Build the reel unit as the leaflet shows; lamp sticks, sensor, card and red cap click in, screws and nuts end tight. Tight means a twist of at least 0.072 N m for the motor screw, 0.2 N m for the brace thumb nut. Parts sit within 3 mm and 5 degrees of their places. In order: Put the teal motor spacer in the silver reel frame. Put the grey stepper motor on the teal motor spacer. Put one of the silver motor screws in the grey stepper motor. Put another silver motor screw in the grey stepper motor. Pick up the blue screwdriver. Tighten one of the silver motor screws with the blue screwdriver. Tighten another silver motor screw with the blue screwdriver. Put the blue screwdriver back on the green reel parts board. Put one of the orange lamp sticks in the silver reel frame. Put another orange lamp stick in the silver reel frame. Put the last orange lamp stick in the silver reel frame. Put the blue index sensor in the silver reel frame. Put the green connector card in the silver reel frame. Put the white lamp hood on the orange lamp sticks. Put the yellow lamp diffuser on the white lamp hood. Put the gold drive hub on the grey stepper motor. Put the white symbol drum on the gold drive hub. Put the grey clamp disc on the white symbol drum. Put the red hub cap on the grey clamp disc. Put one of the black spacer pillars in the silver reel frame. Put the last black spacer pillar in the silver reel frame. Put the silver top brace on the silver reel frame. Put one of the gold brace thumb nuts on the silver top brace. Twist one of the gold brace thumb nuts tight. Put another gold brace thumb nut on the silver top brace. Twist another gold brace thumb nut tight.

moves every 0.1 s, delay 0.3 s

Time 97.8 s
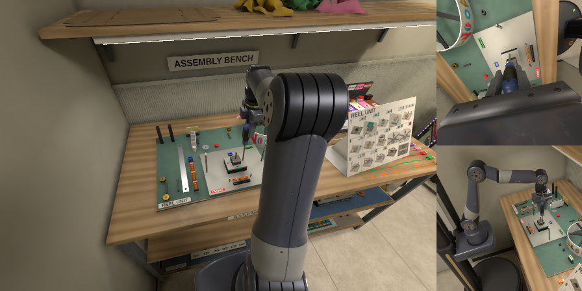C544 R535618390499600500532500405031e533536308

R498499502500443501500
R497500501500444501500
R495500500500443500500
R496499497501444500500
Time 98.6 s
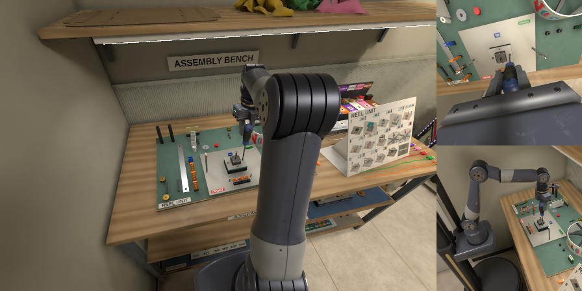C544 R532618391500600499590500543031e532537310

R499499495500443500500
R500499495500444500500
R500500495500444500500
R501500494501444500500
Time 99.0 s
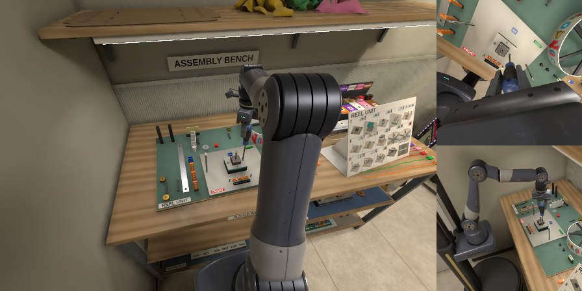C544 R530618390501600499527501596031e532537309

R502499495501448500500
R502500497500467500500
R501502499
hold
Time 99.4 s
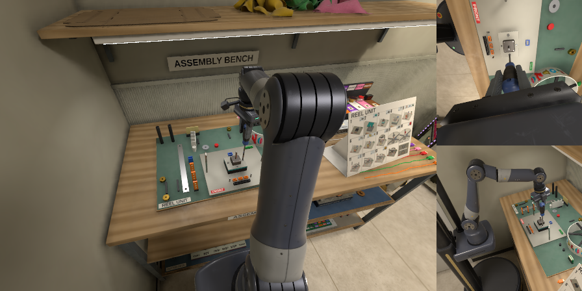C544 R530618388501600501447500585031e532535307

R501503499
R501504499
R500505499
hold
hold
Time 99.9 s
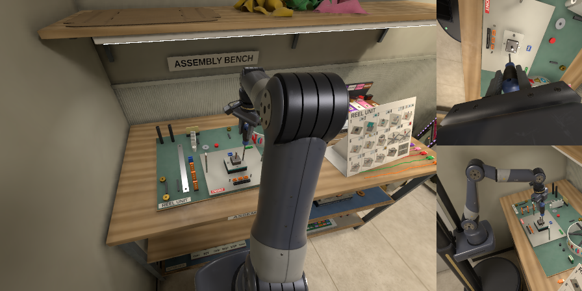C544 R531618388501600501431500573031e532535306

hold
R499505502499524500500
R499505504499548500500
R500505503500556501500
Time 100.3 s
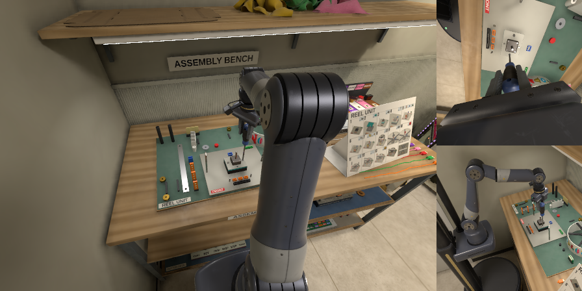C544 R531618388501600501431500573031e532535306

R501505503500559501500
R500505504500559500500
R501505505499559500500
R503505503500558501500
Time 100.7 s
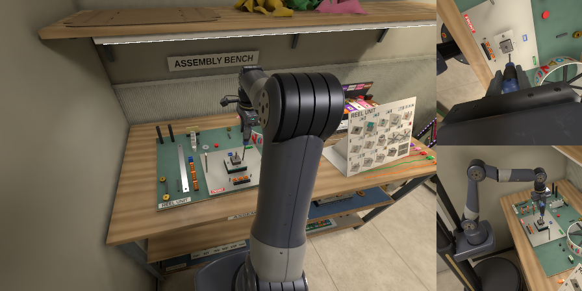C544 R530618389501600500478500598031e532536308

R504505503500559501500
R504505502500559500500
R504505501500556500500
R503505500500544500500
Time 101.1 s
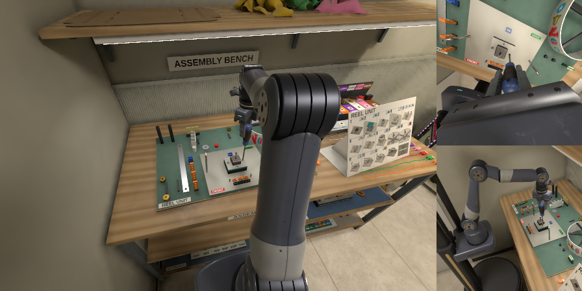C544 R531618391501600499560500580031e532537310

R503505500500529501500
R503505500500521501500
R501505500500520500500
R501505499500520500500
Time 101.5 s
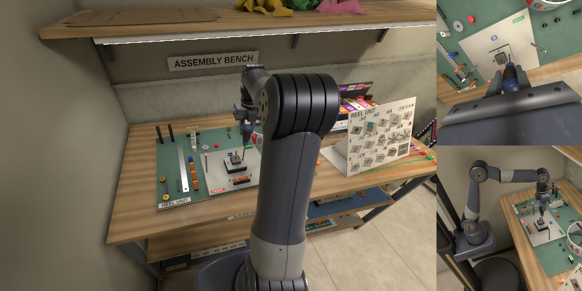C544 R532618391500600499599500516031e532537311

R502505499500522500500
R504505499500536501500
R503505498500550500500
R504505497500557500500
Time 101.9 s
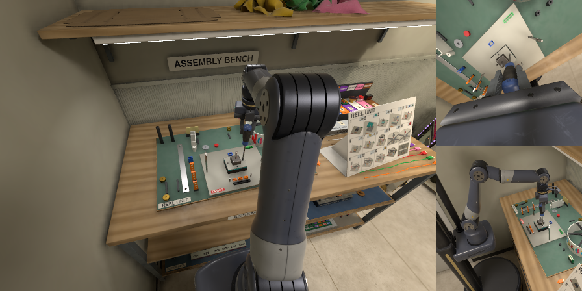C544 R533618391500600499598500483031e533537311

R503505496500558500500
R502505496500559500500
R502505495500557500500
R501505497500543500500
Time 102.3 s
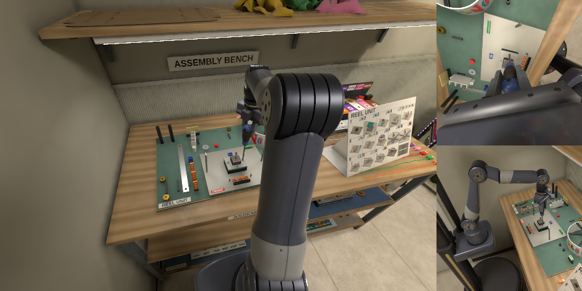C544 R534618391499600499571500429031e533537310

R501505498500528500500
R499505498500522499500
R499505497501520499500
R500505498500519500500
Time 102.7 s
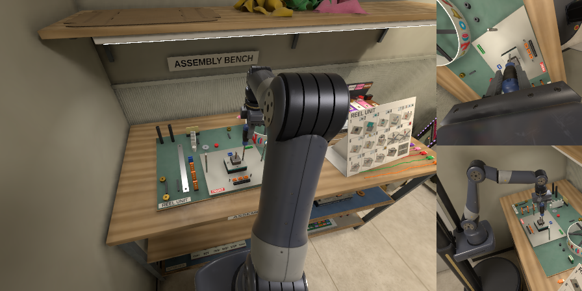C544 R535618389498600500502500400031e534536308

R500505498500522500500
R499505497500536500500
R499505497500546500500
R499504498500532500500
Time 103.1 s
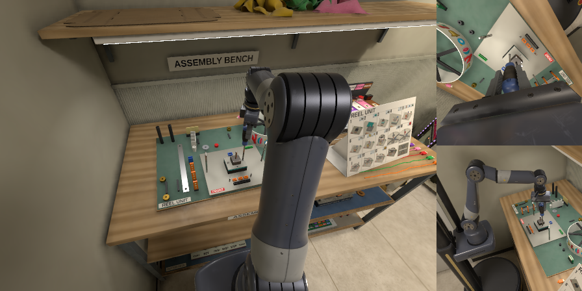C544 R535618388499600500469500405031e533536307

R500503499
R501501500500501500500
R501500500500498500500
R501499500500498500500
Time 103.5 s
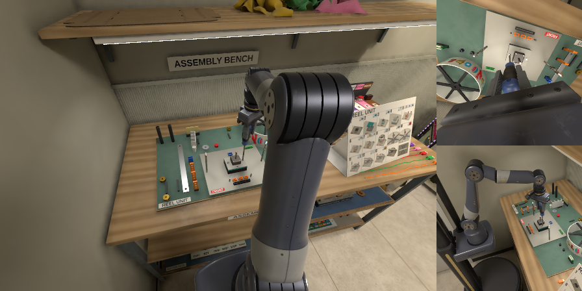C544 R534618387499600501429500429031e533535306

R500498500500494499500
R502498502500475500500
R502498503500455500500
R502499504500446500500
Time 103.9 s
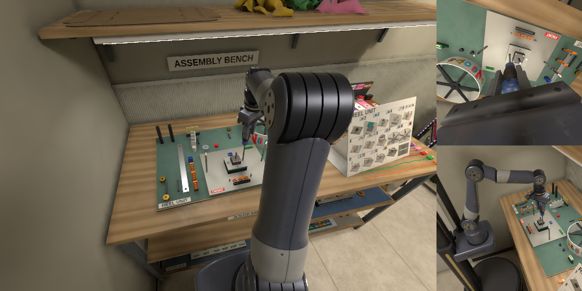C544 R534618387499600501431500427031e533535306

R501499503500444500500
R500500503500444500500
R499500504500443500500
R498500503500444500500
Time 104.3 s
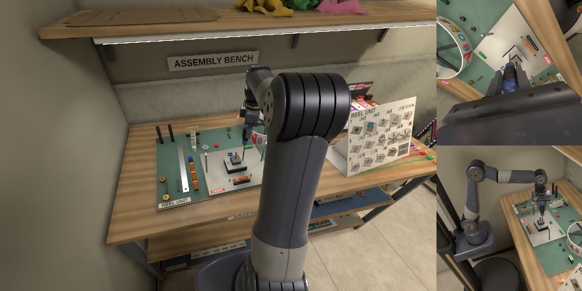C544 R535618389499600500480500402031e533536307

R499499503500444501500
R498499503500444501500
R497499500501444500500
R496500499501444500500
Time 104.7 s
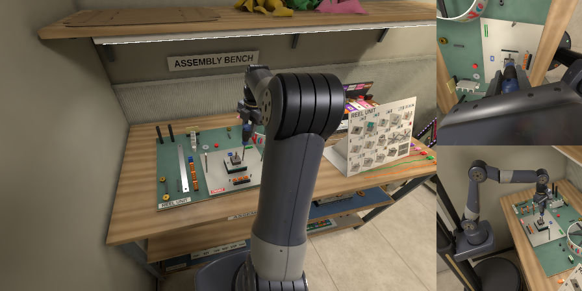C544 R534618390499600499568500427031e533537309

R496499500500443500500
R496499499500444500500
R496499498500443500500
R497499497500443500500
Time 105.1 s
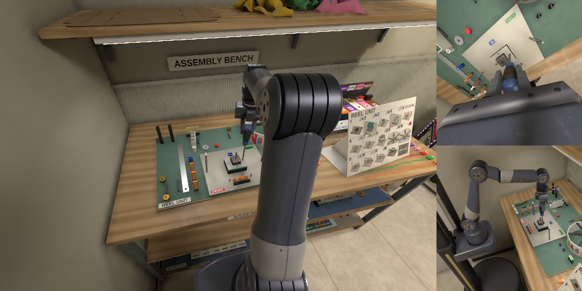C544 R533618391499600499600501502031e533537310

R497500496500444500500
R497500495500444500500
R499499494501444500500
R500499494501443500500
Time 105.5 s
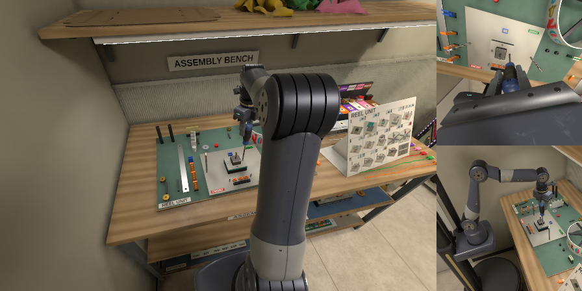C544 R531618391500600499564501577031e532537310

R501499495500444500500
R502499496500444500500
R502500496500448500500
R501503497500467500500
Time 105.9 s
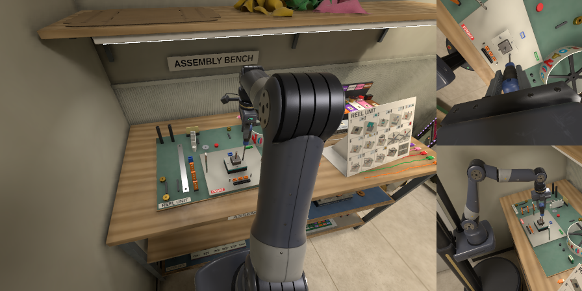C544 R530618389501600500496500600031e532536308

R501505499500488500500
R501505499
hold
hold
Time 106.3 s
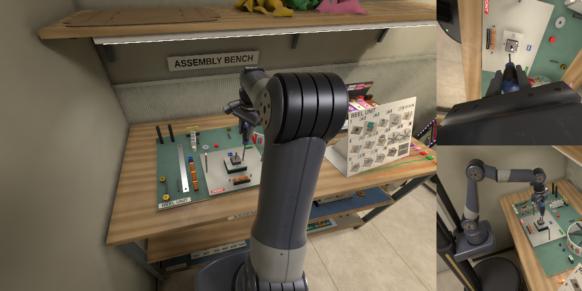C544 R531618388501600501433500574031e532535306

R499505500500524500500
R499504503499548500500
R499504504499558500500
R500503505499556500500
R500503502500544500500
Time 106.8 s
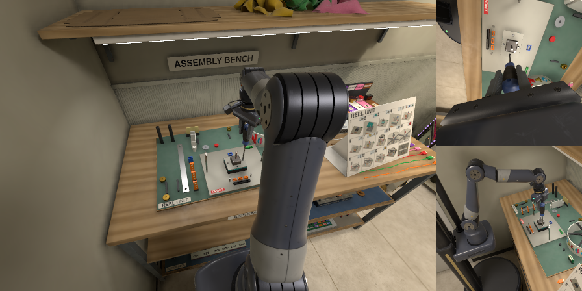C544 R531618388501600501441500581031e532535307

R500503501500529500500
R501503501500521500500
R501503502499519500500
R500503501500520500500
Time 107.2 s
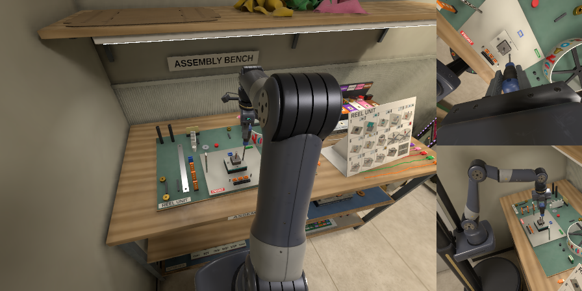C544 R530618389501600499507500600031e532536309

R501503501500523500500
R503503501500535501500
R504503502500550501500
R503503502500556500500
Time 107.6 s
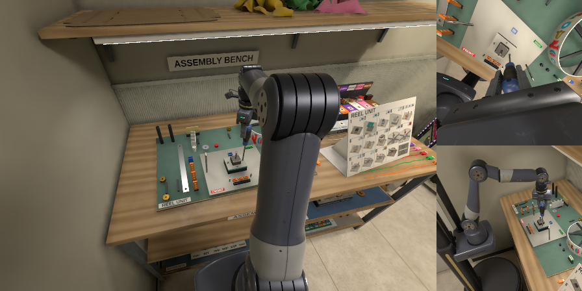C544 R530618390501600499541500591031e532537310

R504503501500559500500
R506503500500559501500
R506503500500557501500
R503503499500544500500
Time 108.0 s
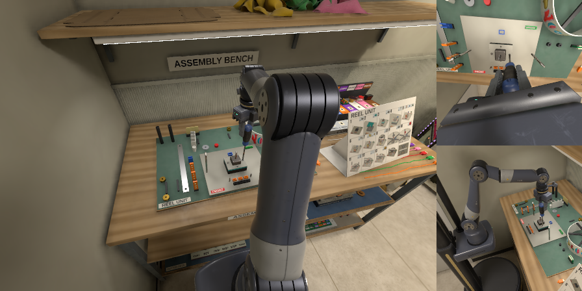C544 R531618391501600499588500548031e532537311

R502503499500529500500
R501503499500522500500
R501503499500520500500
R501503499500520500500
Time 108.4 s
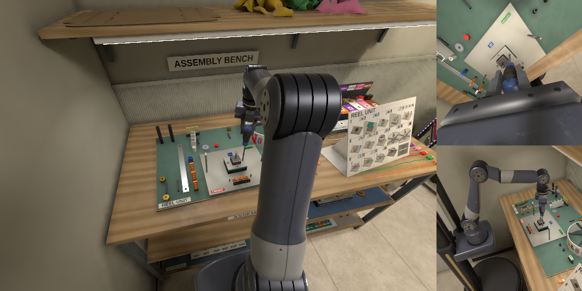C544 R533619391499600499597500474031e533537311

R501503499500522500500
R503503498500536501500
R502503497500548500500
R502503497500542500500
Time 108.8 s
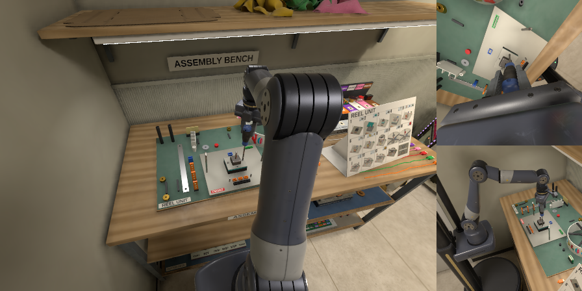C544 R534619391500600499584500446031e533537310

R501503498500528500500
R501503497501521500500
R501503497501520500500
R501503499500520500500
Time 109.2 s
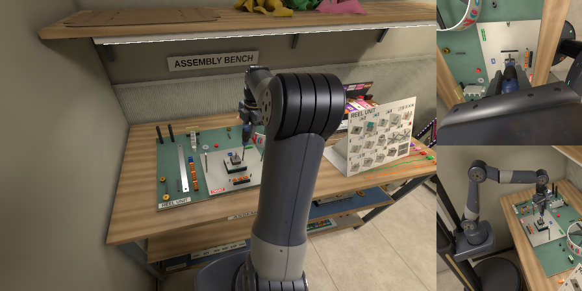C544 R535619390499600499543500410031e533537309

R501503500499523500500
R500503497500536500500
R500503495501550500500
R499503496500557500500
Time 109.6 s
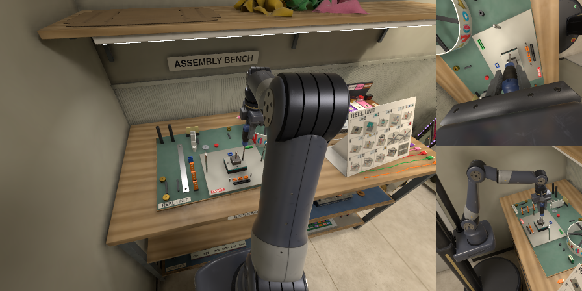C544 R535619389499600500515500401031e533536308

R498503496500554500500
R499500498500531500500
R501497500500503500500
R502496502500475500500
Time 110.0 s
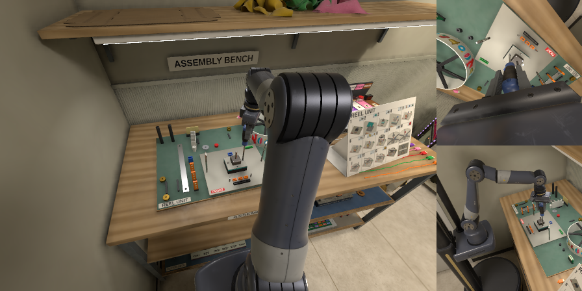C544 R534619388499600501451500413031e533535307

R503497502501454500500
R502499504500446500500
R502499504500444500500
R500499504500444500500
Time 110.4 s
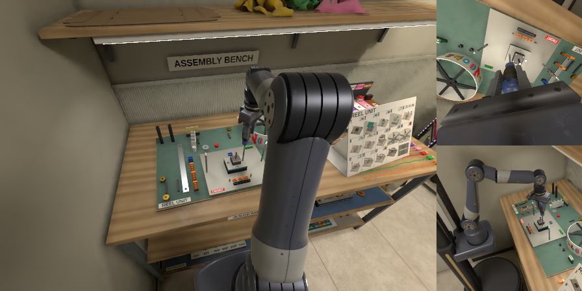C544 R534618388499600501443500418031e533535306

R499499503501443500500
R498500504500443500500
R498500503500443500500
R497500502500443500500
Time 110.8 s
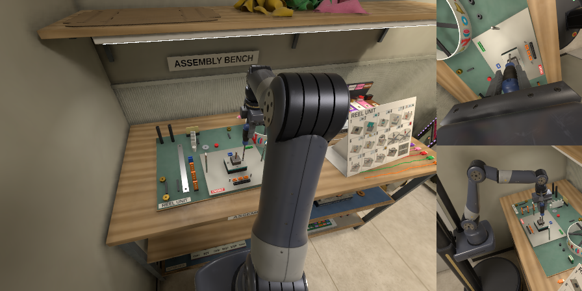C544 R535618389499600500521500402031e534536308

R496499500501442500500
R495499501500443500500
R496499500500443500500
R496500499500443500500
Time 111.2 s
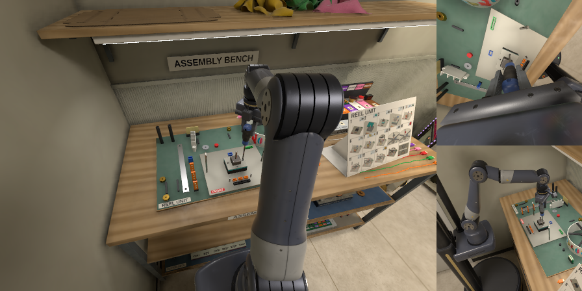C544 R534618391499600499587500451031e533537310

R496499497500443500500
R497499496500443500500
R497499496500443500500
R498499496500444500500
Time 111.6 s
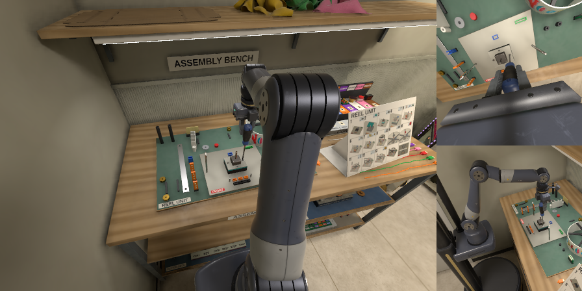C544 R532618391500600499597500523031e532537310

R498499496500444500500
R499499495500443500500
R500499495500443500500
R502499495500444500500
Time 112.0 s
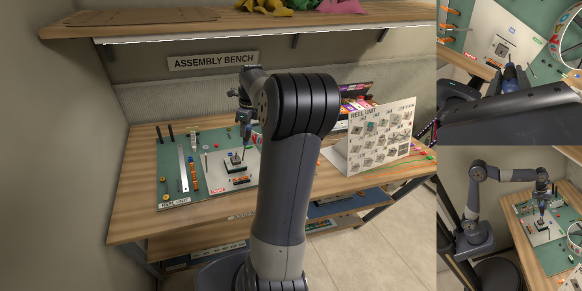C544 R530618390501600499538501593031e532537309

R503500496500448500500
R502503497500467500500
R501506498500488500500
hold
